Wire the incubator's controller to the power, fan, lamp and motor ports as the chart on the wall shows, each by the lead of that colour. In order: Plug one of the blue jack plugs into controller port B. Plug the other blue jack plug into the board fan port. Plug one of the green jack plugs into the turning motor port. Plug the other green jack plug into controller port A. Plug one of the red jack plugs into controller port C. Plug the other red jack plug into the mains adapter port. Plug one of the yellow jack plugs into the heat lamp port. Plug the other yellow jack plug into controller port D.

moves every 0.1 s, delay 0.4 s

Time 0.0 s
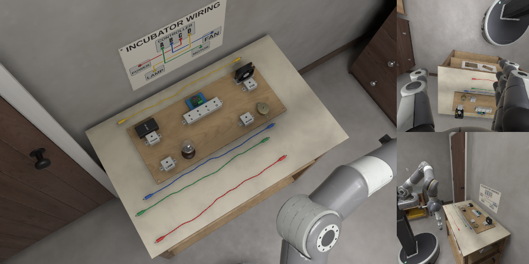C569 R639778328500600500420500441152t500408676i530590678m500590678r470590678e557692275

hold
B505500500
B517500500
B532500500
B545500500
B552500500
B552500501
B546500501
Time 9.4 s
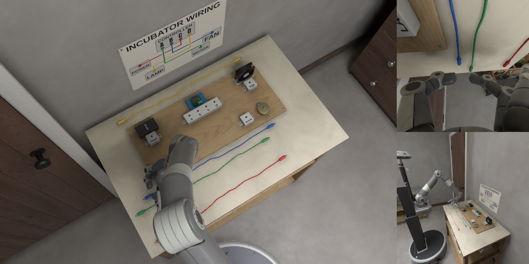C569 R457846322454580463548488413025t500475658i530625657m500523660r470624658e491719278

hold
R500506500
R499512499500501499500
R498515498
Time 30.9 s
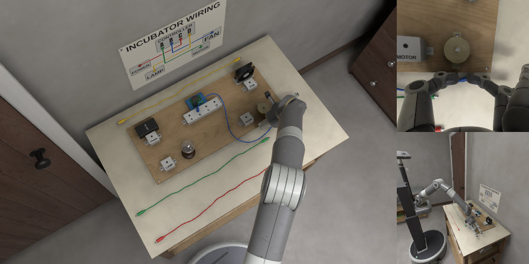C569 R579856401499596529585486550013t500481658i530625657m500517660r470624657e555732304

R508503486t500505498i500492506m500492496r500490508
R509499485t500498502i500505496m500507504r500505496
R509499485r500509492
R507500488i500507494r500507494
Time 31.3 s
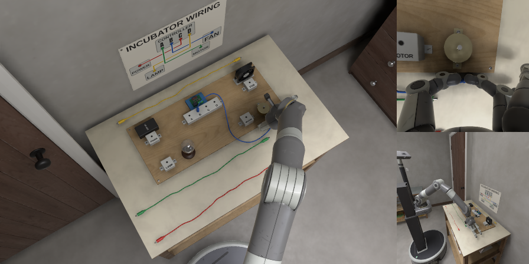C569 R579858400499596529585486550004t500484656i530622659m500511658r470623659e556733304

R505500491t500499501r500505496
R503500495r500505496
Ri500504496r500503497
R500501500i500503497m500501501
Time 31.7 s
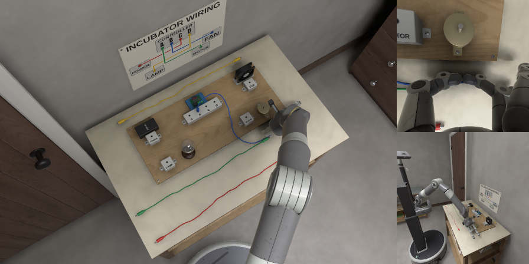C569 R583859394499596529585486550003t500485657i530623659m500511659r470620661e559730301

Rr500501499
Rr500503497
hold
Ri500503497m500499500
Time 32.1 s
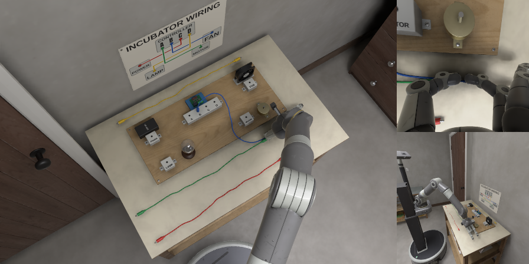C569 R584859391499596529585486550006t500484658i530621660m500514660r470624657e560729300

hold
R500498500t500496500m500504499r500504496
R499490501t500490500i500503497m500510499
R498481503500502500500i500503497m500510500
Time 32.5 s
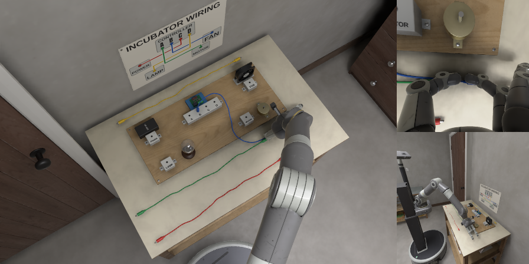C569 R584859391499596529585486550007t500484658i530620661m500514660r470622659e560729300

R498472504502506501500i500506494
R499469503503510502500
R500475500504514502500
R501483499505516502500
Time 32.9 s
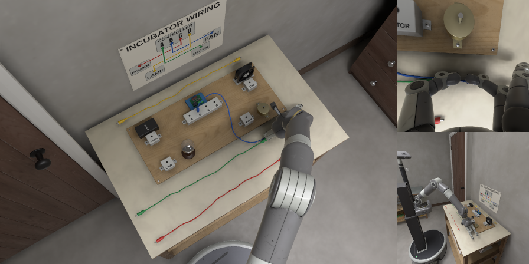C569 R584858391499596529585486550010t500482658i530619662m500516660r470622659e559728299

R503488498505517502500
R504491498505517502500
R503493498505516501500
R503493498505516500500
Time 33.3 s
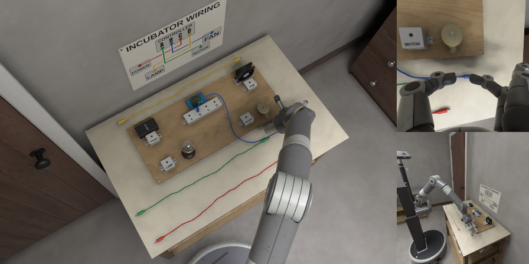C569 R584845393501594533592486537026t500474657i530619662m500524660r470622659e555722295

R503494497505517500500
R503496497505517500500
R502497498505517499500
R503498498505517498500
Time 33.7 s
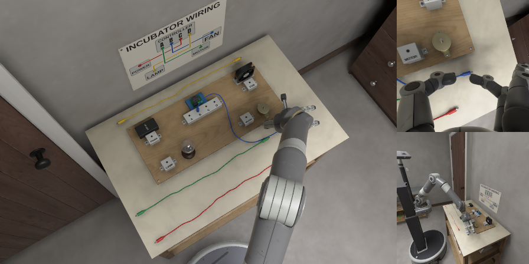C569 R586841392508591540599487511026t500474657i530619662m500524660r470622659e549718292

R502499498505516498500
R503500498505516498500
R503502499505517498500
R502504499505517497500
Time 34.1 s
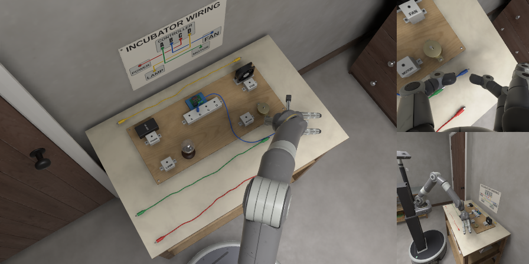C569 R587839391519588543598487484027t500474657i530619662m500524660r470622659e540716292

R502506499505516496500
R501508499504515496500
R501511500503513497500
R500513500503511497500
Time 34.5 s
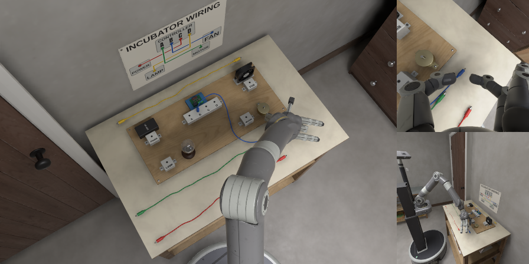C569 R589839390531584544590488459027t500474657i530619662m500524660r470622659e527719294

R501514500502508498500
R500514500501504498500
R500509499
hold
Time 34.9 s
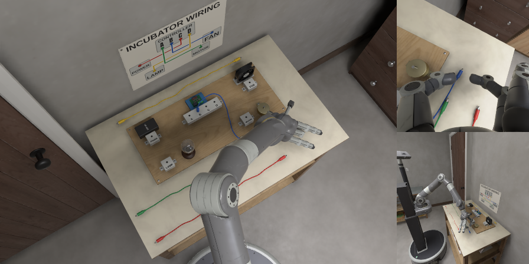C569 R590842390544580540578487439027t500474657i530619662m500524660r470622659e510729299

R500500500500500500500
hold
R500502500500501500500
R500507500500505500500
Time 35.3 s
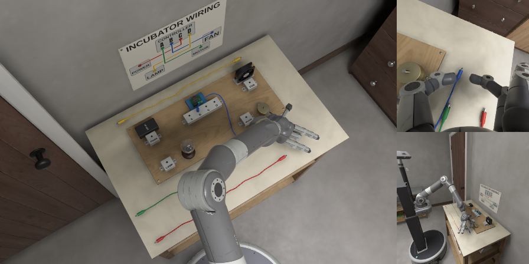C569 R590847390549578538573487433027t500474657i530619662m500524660r470622659e504736302

R500514502500509500500
R500518503500509500500
R500518502500508500500
R500516501500505500500
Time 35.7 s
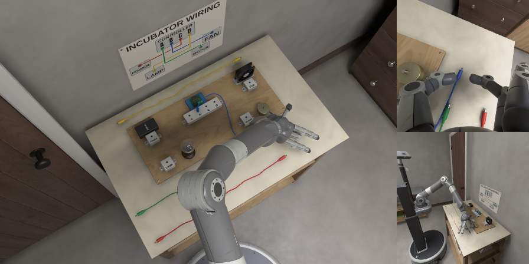C569 R590848390550578538572487432027t500474657i530619662m500524660r470622659e504736302

R500513500500502500500e499510505
R501510499e502504503
R501506500e501503502
Re500502501
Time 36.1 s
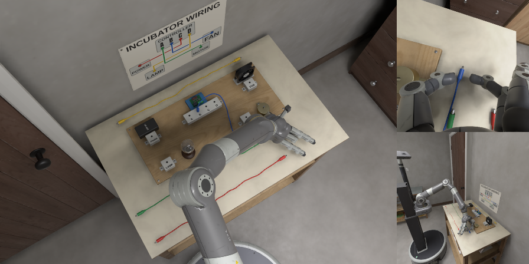C569 R590855390554579531563487423027t500474657i530619662m500524660r470622659e497748306

Rt500499501
R500503499
Rt500498502
Rt500503502m500496500r500503498
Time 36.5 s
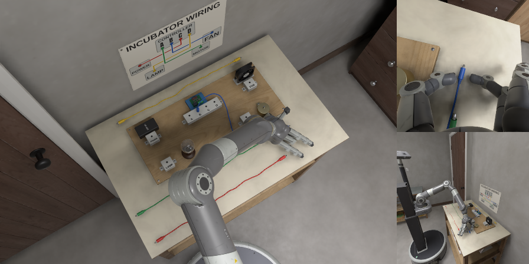C569 R590859391554578530562488422026t500475657i530619662m500524660r470622659e497752308

Rt500504501m500495500
Rt500504501m500495500
Rt500503501m500495500
Rt500502501m500495500
Rt500502501m500495500
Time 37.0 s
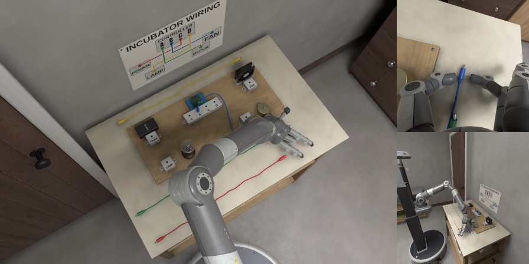C569 R590859391554578531562488422025t500475657i530619662m500523660r470623659e497751308

Rt500503501m500495500
Rt500504501m500495500
Rm500495500
Rt500504500m500495500
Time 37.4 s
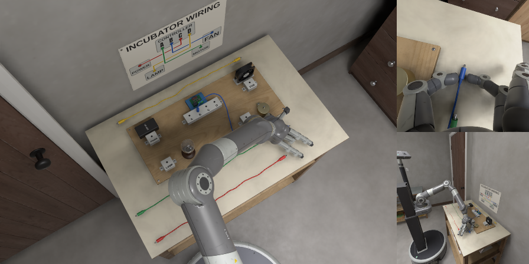C569 R590859391554578531562488422015t500479657i530619662m500517660r470624657e497751308

Rt500501499m500496498r500499501
Rt500507495i500502498m500487491r500494505
Rt500512492i500499501m500478484r500493506
Rt500514492i500495504m500476483r500492506
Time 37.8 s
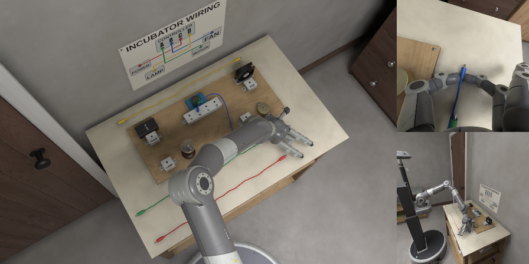C569 R590859391554578531562488422006t500482658i530619662m500512660r470625657e497751308

Rt500515492i500494504m500475483r500492506
Ri500494504r500492506
Ri500494504r500492506
Ri500492505r500492506
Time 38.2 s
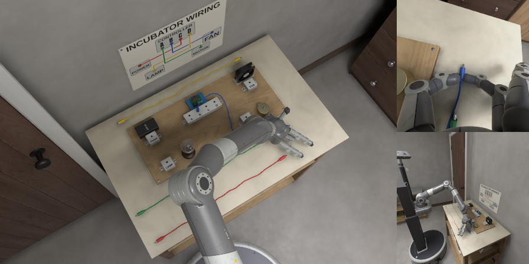C569 R590859391554578530562488422005t500483657i530617664m500511660r470620660e497752308

R500502500
R500499501
R501494501i500496502r500492505
R500490501i500496502m500475482r500492505
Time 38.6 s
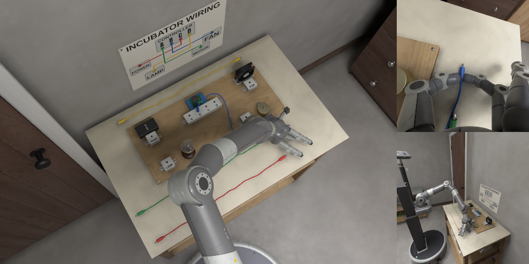C569 R590859390554578530562487422004t500483657i530610668m500510660r470617663e497752308

R500488500r500492505
R500484500500502502500t500512493i500496502m500479486r500492505
R501480500498505504500t500509496i500495503m500485490r500492505
R502478499496508507500t500508496i500496502m500488492r500491504e512489500
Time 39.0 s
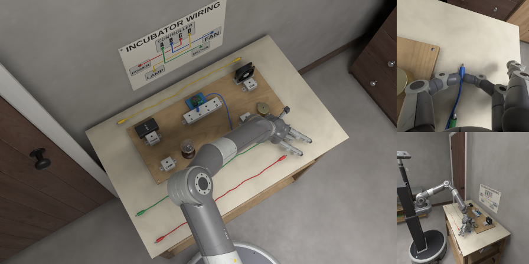C569 R590858391554579529562486422004t500483658i530603673m500510661r470612667e496752308

R503479497495511510500t500508495r500494503e517490503
R504481496494512511500i500500499r500495502e519494505
R503484496494512512500t500510494m500486491r500497501
R503485496494513512500t500511493i500499500m500483489
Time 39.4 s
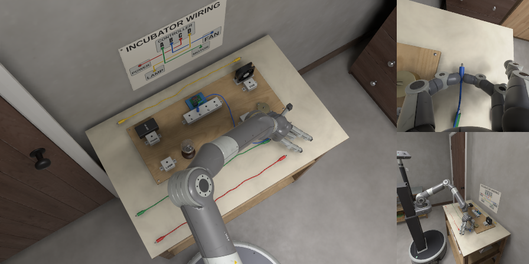C569 R590851391553580527559488420004t500483658i530598675m500509660r470602673e497748306

R503486497495513513500t500513492m500481487
R501488498496513513500t500514491m500479485
R501488499496513513500t500516489m500477483r500501500
R500489501496513513500
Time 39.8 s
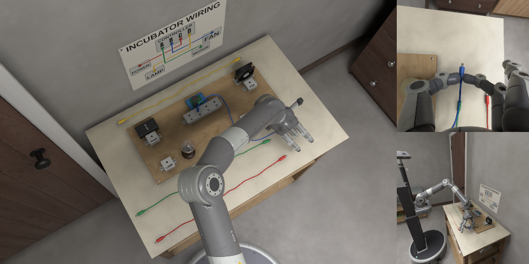C569 R591843389543589512547490412004t500483659i530596676m500509660r470595676e505745308

R499490502497513514500
R497491504498512514500
R497490506499512514500
R495491508499513514500
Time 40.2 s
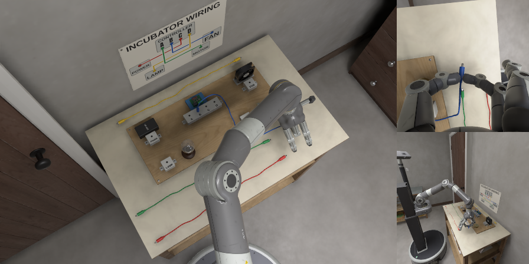C569 R592837387527596500530491405004t500483659i530595676m500509660r470594676e516744311

R493492510500513514500
R491493513501512514500
R490493515501512514500
R489493517502512514500
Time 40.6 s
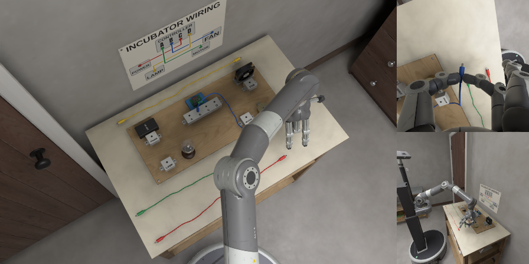C569 R590833389506600493513493401004t500483659i530595676m500510660r470595676e529746314

R488494519503513514500
R486494521503513514500
R484496523504512514500
R483496526505512514500
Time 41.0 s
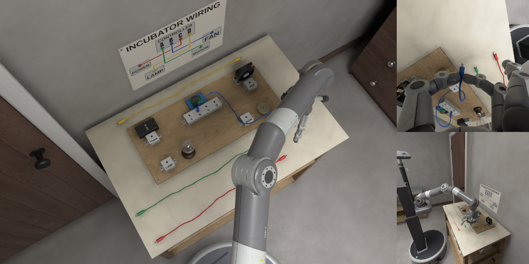C569 R586829394485599495495494400004t500483659i530595676m500510660r470595676e542750316

R482496527505512513500
R482497528506513513500
R480499529507513513500
R479500531508513512500
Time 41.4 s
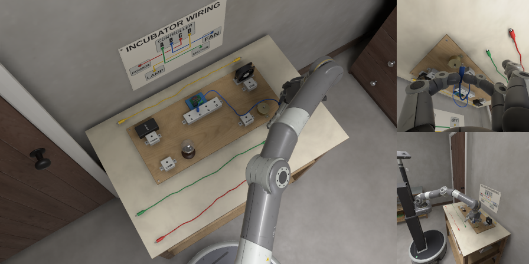C569 R580826404466594503477495403004t500483659i530595676m500510660r470595676e551756317

R479501531508513512500
R480503531509513512500
R481504530509512511500
R482507527509512510500
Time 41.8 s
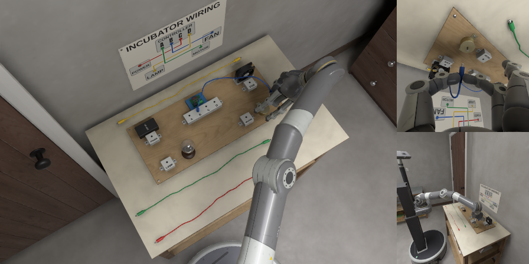C569 R571825416450585518460496408004t500483659i530595676m500510660r470595676e556761318

R483510524510512510500m500477484
R486513518509511508500
R491515512507509506500
R495516507505506504500
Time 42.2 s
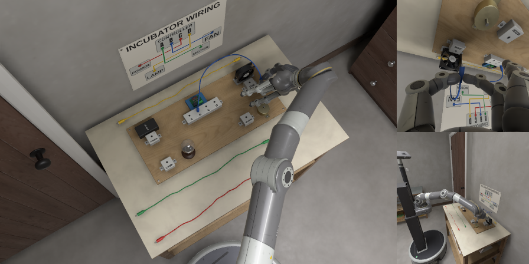C569 R562825430442572537445498417004t500483659i530595676m500510660r470595676e555762319

R498515503503504502500
R499509500502502501500t500515489i500499500m500479486r500499500
R499503499t500512492i500497501m500484490r500497501
Rt500508494i500496502m500490494r500496501
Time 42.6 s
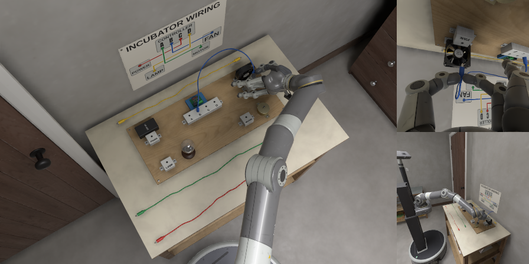C569 R557830438440560554433499426004t500483659i530595676m500510660r470595676e550761319

Ri500499501r500499501
Rr500501500
Ri500502499
hold
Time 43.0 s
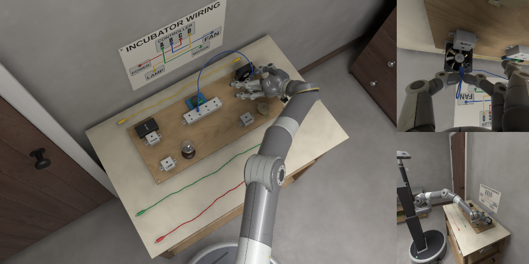C569 R556834439441556558430500428004t500483659i530594677m500510660r470593677e550761320

hold
R500505500500500499500
R500511500501500499500r500501499
R499513499502500499500
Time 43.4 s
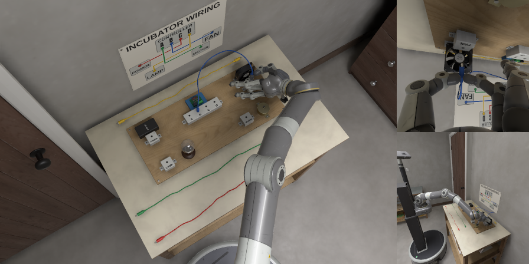C569 R556834439441556558430500428004t500483658i530593677m500510661r470593677e549761320

R500512499502500498500e495504502
R499510499
R499510499501500499500
R500508499501501499500
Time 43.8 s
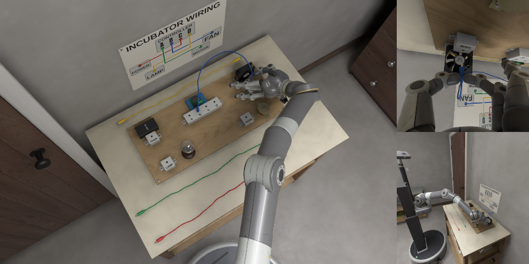C569 R556836439441557558430501428004t500483658i530594677m500510661r470593677e549762320

R500505500
R499504500
R500504500
R500503500
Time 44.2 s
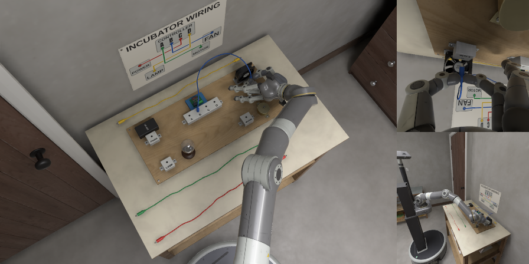C569 R556841439442557559431504428004t500483658i530594677m500510661r470594676e548764320

R500503500
hold
R501503499500500499500
R500504499t500509495i500501500m500486492r500501500
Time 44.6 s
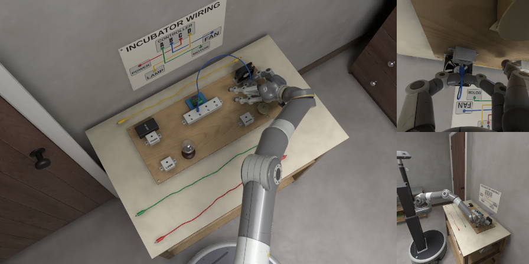C569 R556844439443557560430505429004t500483658i530594677m500510661r470594676e548764321

R500505500t500510494m500484490
R500506500t500512493m500481488
R501506500t500513492m500479486
R501507500t500514491m500477485
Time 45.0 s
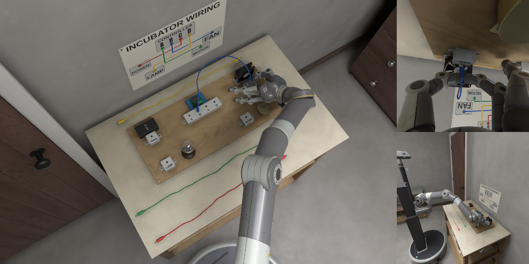C569 R556844439443557560430505429004t500483658i530594677m500511661r470594676e548765321

R501508499t500515490m500476483
R501509499
R500510500
R500511500
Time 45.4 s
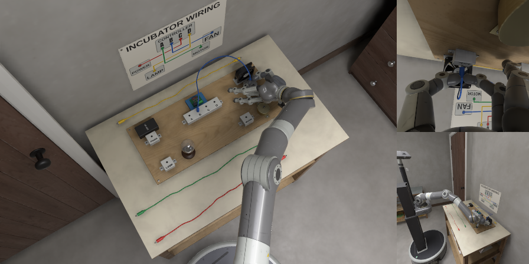C569 R556845439443557560430506429004t500483658i530595677m500511661r470595676e548765321

R501511499
R501510499
hold
hold
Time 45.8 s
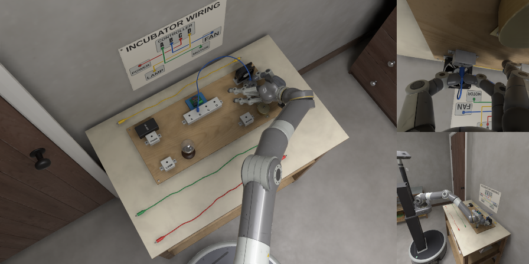C569 R556845439443556560430506429004t500483657i530595677m500511661r470595676e548765321

hold
hold
hold
hold
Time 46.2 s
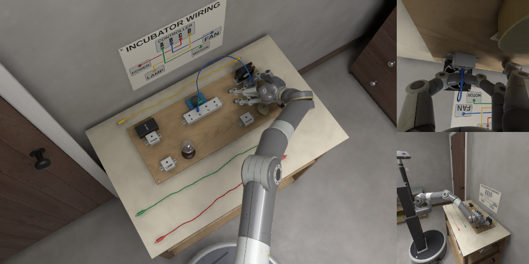C569 R556847439443557560430505429004t500483658i530595677m500511661r470595676e548766321

R500503500t500511493m500481488
R500501500t500504498m500493497
R500500500t500499500m500501500
Rt500498500m500502500
R499500502t500496500m500504500
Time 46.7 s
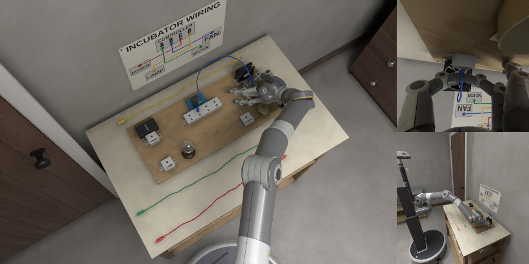C569 R556847439443557560430505429004t500483658i530595677m500510660r470595676e548766321

R498500504t500495500m500505500
R498499505t500494500i500510495m500508500r500514492
R499499504t500498500i500522487r500520489
R499499503i500520487r500520488
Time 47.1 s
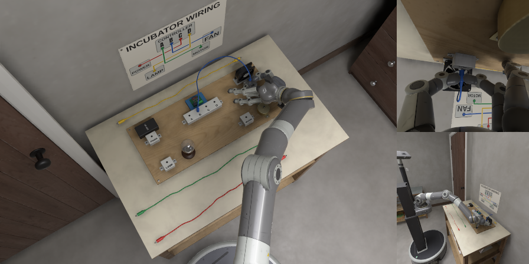C569 R556847439443557560430505429006t500482658i530595677m500511660r470595676e548766321

Ri500515489r500516489
Ri500511491r500510492
Rr500507494
Rt500505500i500505496m500495499r500503497
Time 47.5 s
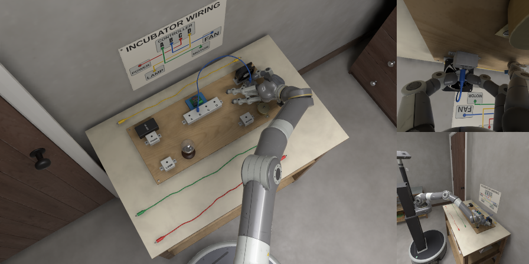C569 R555847441443557559430505429018t500477658i530610669m500519660r470610668e548768321

hold
Rt500505500m500495500
Rt500504500m500495500
Rt500500501m500495500
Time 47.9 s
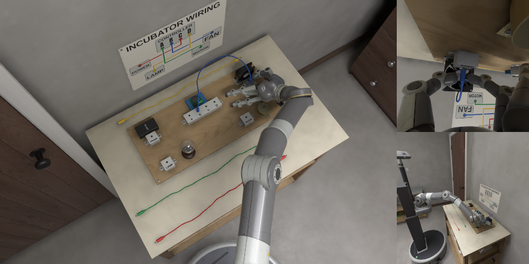C569 R555847441444557560430505429019t500478658i530623658m500520661r470621660e548768321

Rt500503497i500498502m500492495r500502498
Rt500509493i500493506m500484489r500499501
Rt500514490i500493506m500478484r500495504
Rt500513492i500492506m500479486r500493506
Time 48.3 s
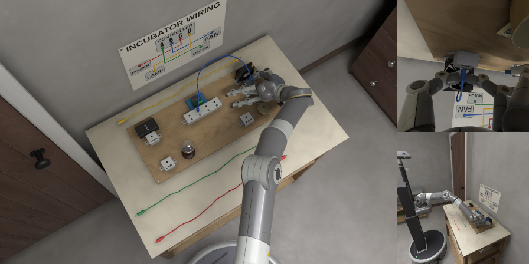C569 R555847441444557560430505429008t500483658i530624657m500514661r470621660e548768321

R501501500t500514493i500492506m500477486r500492506
R501502500i500492506r500493505
R501503500i500492505
R501504500i500492505r500499501
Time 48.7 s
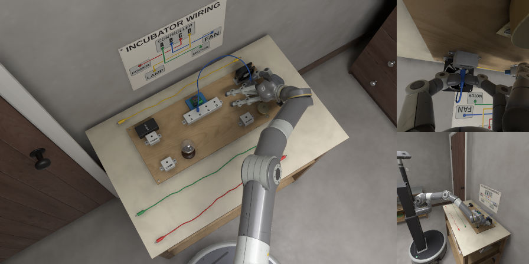C569 R554847441443557560430505429005t500484656i530618662m500512659r470617663e548768321

R501505500i500492505
R501507500i500492504
R501508500
R501509499
